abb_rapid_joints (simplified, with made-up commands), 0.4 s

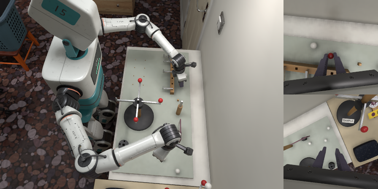R joints 114 58 -102 83 -79 100 -121, 493 -388 249, 0 0 -100, -57 -82 0, 36. L joints 87 18 -104 64 -98 70 -116, 617 139 32, 20 6 -98, 25 -97 0, 23. Torso joints 379. Base. Camera 414 -648 1235, -4 50 -87, 100 6 0
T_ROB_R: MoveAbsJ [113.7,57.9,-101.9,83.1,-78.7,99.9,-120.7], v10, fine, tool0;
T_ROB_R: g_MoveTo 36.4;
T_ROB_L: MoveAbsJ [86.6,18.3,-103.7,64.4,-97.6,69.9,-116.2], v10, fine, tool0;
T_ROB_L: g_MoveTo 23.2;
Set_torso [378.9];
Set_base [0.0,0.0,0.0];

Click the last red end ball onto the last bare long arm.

T_ROB_L: MoveAbsJ [87.8,18.7,-103.2,65.3,-97.1,71.2,-116.1], v40, fine, tool0;
T_ROB_L: g_MoveTo 0.4;
